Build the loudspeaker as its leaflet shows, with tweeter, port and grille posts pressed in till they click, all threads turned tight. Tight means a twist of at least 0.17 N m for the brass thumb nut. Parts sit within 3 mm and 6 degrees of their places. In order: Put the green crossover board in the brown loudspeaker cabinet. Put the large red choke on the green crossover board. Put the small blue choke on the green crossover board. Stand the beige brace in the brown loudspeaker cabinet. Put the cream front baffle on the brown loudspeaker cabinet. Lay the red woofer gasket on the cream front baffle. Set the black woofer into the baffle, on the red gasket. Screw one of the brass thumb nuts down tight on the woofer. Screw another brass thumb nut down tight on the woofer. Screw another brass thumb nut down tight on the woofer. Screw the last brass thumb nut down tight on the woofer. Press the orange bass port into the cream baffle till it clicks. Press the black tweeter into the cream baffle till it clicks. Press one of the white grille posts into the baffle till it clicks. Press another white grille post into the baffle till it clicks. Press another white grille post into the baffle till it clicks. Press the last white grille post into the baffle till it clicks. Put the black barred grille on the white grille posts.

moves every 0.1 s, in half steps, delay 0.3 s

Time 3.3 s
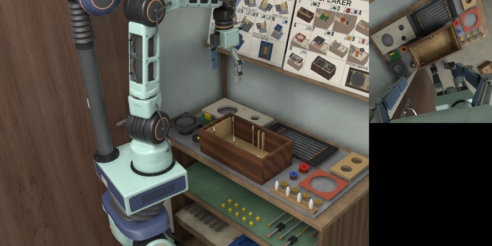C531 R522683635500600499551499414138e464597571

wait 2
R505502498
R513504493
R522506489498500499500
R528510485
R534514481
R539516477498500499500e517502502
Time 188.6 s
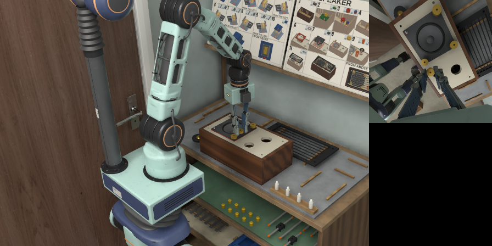C531 R527730626501600499581500559022e488601574

R440502562502452501500e492508530
R461512541502470501500
R479520521502484501500
R494516508
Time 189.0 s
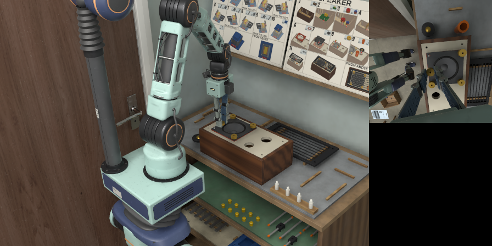C531 R514730640500600499555501584022e487602581

hold
hold
hold
R501508498
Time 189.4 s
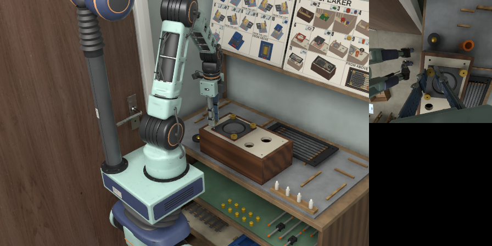C531 R509733644500600500545500589022e488604584

R501514498
R500516500
R500514500
R500512500
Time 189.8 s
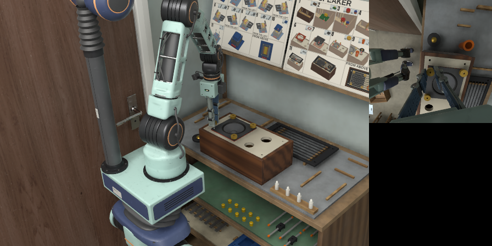C531 R510735644500600500545500589022e489604584

R500508500501504498500
R500504500500528500500
R500502500500556500500
R500500500500580500500
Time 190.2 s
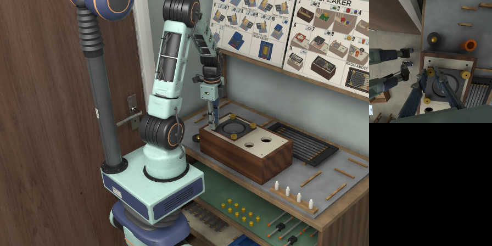C531 R510738644500600500546500589022e489605586

R500500500500598500500
R500500500500602500500
R500500500500604500500
R500500500500606500500
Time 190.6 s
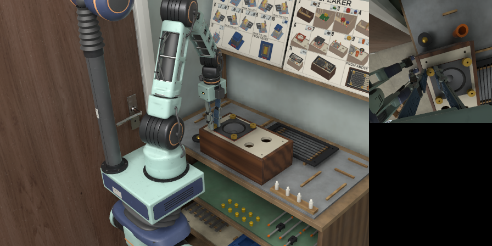C531 R510738644500600500586500551022e487605587

R500500500500606500500
R500500500500604500500
R500500500500604500500
R500500500500606500500
